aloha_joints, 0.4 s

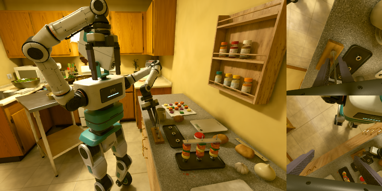R joints 169 24 -128 75 -26 115 -139, 324 -185 1383, 0 0 -100, 0 100 0, 128. L joints 126 41 -127 136 -106 57 -99, 410 134 986, 40 -12 -91, 28 96 0, 26. Torso joints 391. Base. Camera 779 -590 1487, -51 79 -33, 84 54 -2
[2.199, 0.710, -2.210, 2.368, -1.841, 0.992, -1.729, 0.21, 2.950, 0.412, -2.233, 1.301, -0.448, 2.009, -2.431, 1.00, 0.391, 0.000, 0.000, 0.000]

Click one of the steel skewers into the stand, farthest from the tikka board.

[2.144, 0.698, -2.231, 2.371, -1.931, 0.984, -1.676, 0.21, 2.949, 0.411, -2.233, 1.300, -0.448, 2.010, -2.432, 1.00, 0.391, 0.000, 0.000, 0.000]
